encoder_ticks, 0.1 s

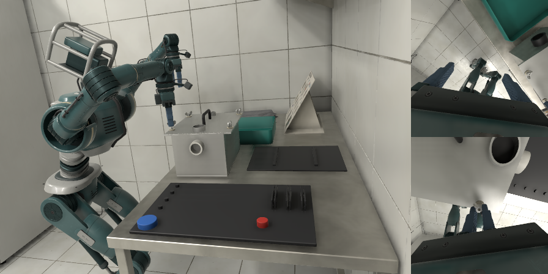R joints 124 30 -98 105 -60 91 54, 386 -84 203, 0 0 -100, 33 -94 0, 13. L joints 158 64 -119 106 -54 114 -108, 327 330 302, 0 0 -100, 49 -87 0, 110. Torso joints 265. Base. Camera 702 -1213 464, -16 95 -27, 99 14 -10
3456,2389,931,3243,1369,3087,2661,13,3843,2774,690,3252,1438,3343,817,110,265,0,0,2048

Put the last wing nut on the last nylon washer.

3451,2390,929,3248,1364,3082,2662,0,3842,2774,689,3252,1438,3343,817,110,265,0,0,2048
